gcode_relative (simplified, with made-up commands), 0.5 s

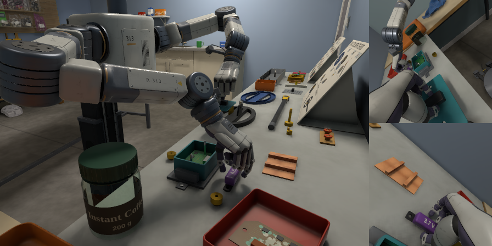R 572 -211 30, 0 0 -100, 100 0 0, 24, tips 15 20 124, 15 74 125, 6 43 74, -10 40 66, -21 39 60. L 429 79 123, 0 0 -100, 0 100 0, 10, tips 16 -29 124, 16 -63 125, 7 -45 62, -11 -43 56, -22 -41 51. Camera 708 -724 354, -44 82 -35, 88 47 -1

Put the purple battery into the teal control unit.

T1 G91 G1 X0.3 Y0.0 Z-0.4 A0.0 B0.0 C0.0 S11.3
T1 M100 (thumb) 0.6 10.2 0.0
T1 M100 (index) 0.2 -6.7 0.1
T1 M100 (middle) 0.1 0.0 1.0
T2 G91 G1 X0.0 Y0.0 Z0.0 A0.0 B0.0 C0.0 S0.0
